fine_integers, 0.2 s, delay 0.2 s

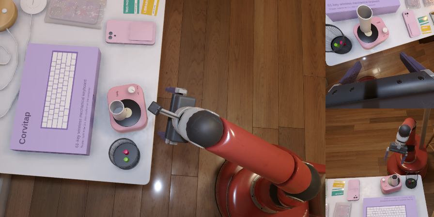R 516 -176 140, 37 -34 -87, -10 -94 33, 110. Camera 514 29 996, 1 -24 -97, -100 -8 1
51612,-17557,14011,27427,-427,5464,11000

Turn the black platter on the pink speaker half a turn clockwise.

56993,-24148,15647,24729,-598,8057,11000
